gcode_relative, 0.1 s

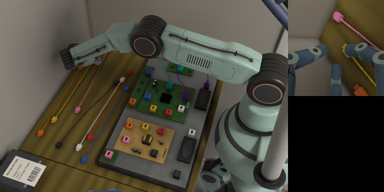R 679 -201 872, 10 -78 -62, 1 62 -78, 31, tips 0 -23 147, 21 12 146, -21 12 146. Base. Camera 107 787 1907, 21 -61 -76, -94 -33 0

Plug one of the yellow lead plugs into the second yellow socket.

G91 G1 X1.1 Y0.0 Z-9.8 A0.0 B0.0 C0.0 S31.6
